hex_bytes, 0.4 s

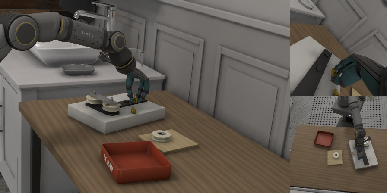R 9 470 1463, -1 100 -1, 87 1 50, 8, tips 12 26 104, 21 46 106, 5 46 105. Base. Camera 1390, 2 30 95, 100 -8 0

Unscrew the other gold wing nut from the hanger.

7F9811889800800800FFF7FD7CB80D7FF8027FA800800800800800800
